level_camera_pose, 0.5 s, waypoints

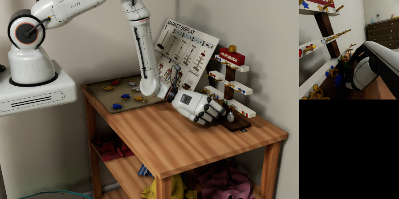R 270 692 1356, 76 60 23, 45 -24 -86, 12, tips 25 42 155, 25 87 157, 9 63 91, -15 59 82, -31 59 74. Camera 726, -1 42 91, 100 1 0
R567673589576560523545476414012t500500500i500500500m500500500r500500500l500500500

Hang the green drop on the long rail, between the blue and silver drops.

R567673589576561523545476414014t500499500i500501500l501500500
